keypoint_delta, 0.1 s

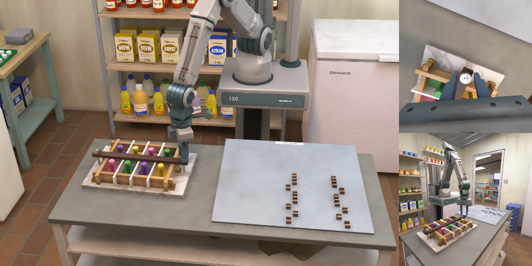R -80 922 1315, 0 100 0, 28 0 -96, 34. Base. Camera 1009, -2 54 84, 100 3 0

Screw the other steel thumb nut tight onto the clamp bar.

R499503500504500465496500535
